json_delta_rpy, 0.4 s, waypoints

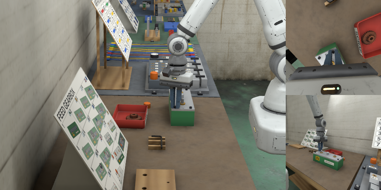R 450 37 80, 0 0 -100, 96 -28 0, 9. Base. Camera 408 1660 672, 9 -94 -33, -99 -10 1

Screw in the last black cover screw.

{"arm": {"position": {"x": 1.3, "y": 1.5, "z": -0.2}, "rotation": {"roll": 0.2, "pitch": -0.3, "yaw": -55.3}, "grip": 0.00}, "base": {"forward": -0.1, "left": 0.0, "turn_left": 0.0}}
